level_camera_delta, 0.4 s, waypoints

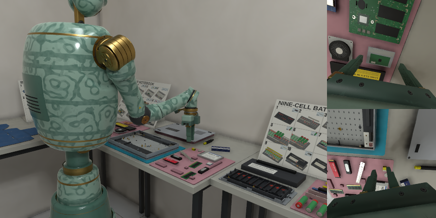R 136 444 1288, 1 100 -10, 47 8 88, 28. L -344 455 1650, 0 100 0, -71 0 70, 101. Base. Camera 506, 0 22 97, 100 -1 0

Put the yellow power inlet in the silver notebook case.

R504502500509529500500 L501500499499500500500 B500500500
